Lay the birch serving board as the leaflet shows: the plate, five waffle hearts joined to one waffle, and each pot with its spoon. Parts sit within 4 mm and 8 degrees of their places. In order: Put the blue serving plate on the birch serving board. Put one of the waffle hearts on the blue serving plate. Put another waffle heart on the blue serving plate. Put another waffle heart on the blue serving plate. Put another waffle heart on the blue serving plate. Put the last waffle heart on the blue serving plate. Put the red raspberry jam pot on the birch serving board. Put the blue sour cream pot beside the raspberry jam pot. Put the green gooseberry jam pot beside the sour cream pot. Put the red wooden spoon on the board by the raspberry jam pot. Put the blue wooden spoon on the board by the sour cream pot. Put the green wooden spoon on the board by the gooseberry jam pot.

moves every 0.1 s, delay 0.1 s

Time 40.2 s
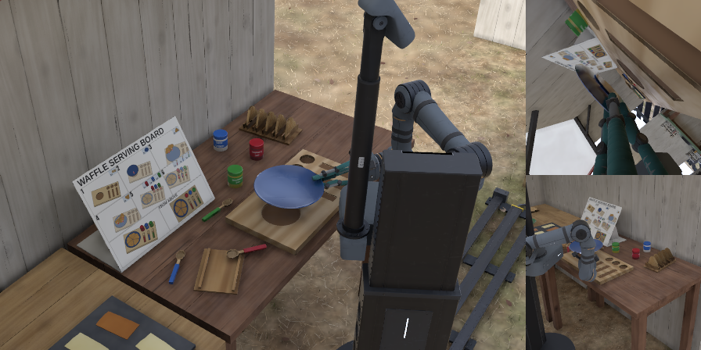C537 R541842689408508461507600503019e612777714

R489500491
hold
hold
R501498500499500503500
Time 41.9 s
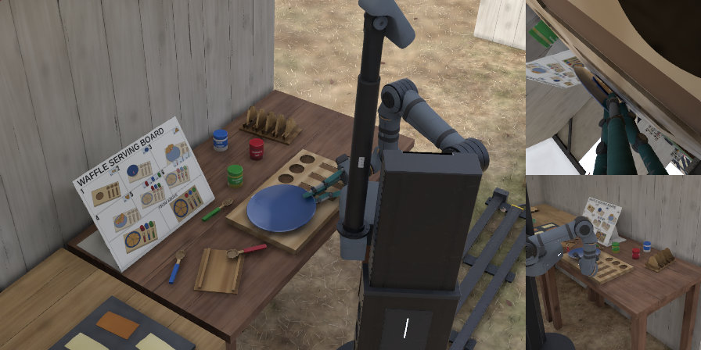C537 R538855687413529460526596512020e605774713

R499495499507500486518
R499496499508500483500
R499498499508500483500
R499499499507499483500
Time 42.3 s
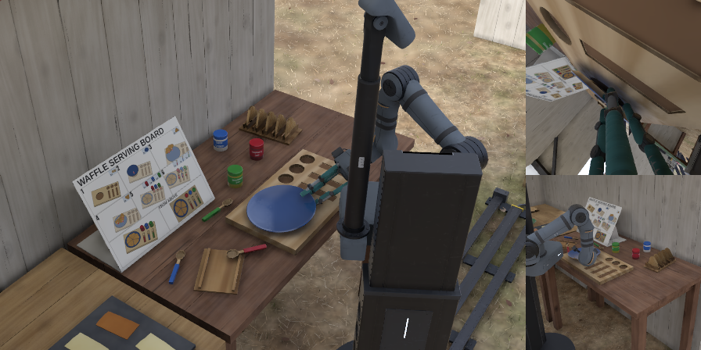C537 R538853687422552464547586522038e602757705

R500500499507499483500
R500500499508500483500
R501500499508500483500
R501501500508500483500
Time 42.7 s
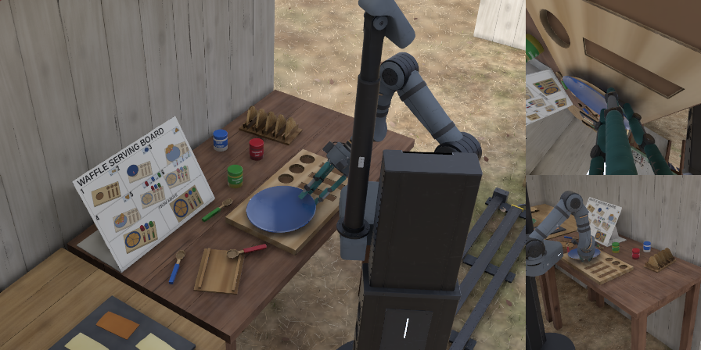C537 R538853686438573471566568531038e598743696

R502501502508500484500
R506500504505500490500
R512500505
R516500507
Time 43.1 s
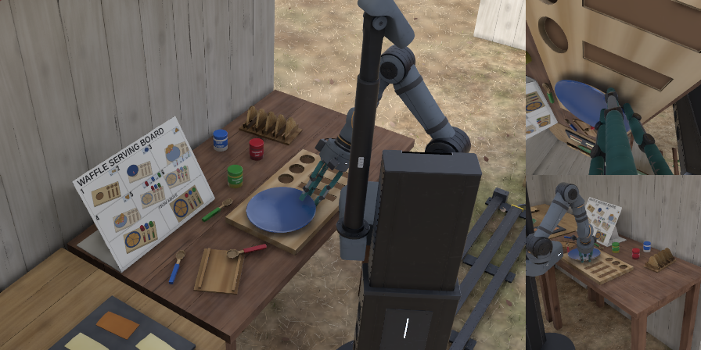C537 R541854688451584477576554535038e596737693

R514499507
R508500504
hold
hold
